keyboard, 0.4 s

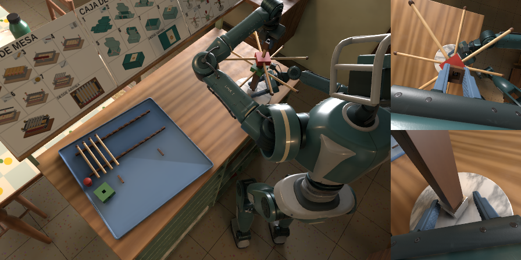R 327 1057 920, -85 52 -6, -7 0 100, 67. L 330 768 919, 22 94 25, 75 0 -66, 25. Base. Camera 1916, 4 84 54, 100 -4 0

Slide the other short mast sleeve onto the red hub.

L> f35 x25
